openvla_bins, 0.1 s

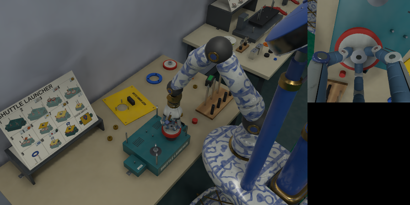R 90 118 1493, -2 73 68, -64 -53 55, 25, tips 0 -21 146, 18 9 147, -17 10 146. Base. Camera 2022, 0 -71 -70

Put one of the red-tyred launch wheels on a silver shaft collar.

128 129 129 128 128 128 18 128 128 128 128 128 128 128 128 128 128 128 128
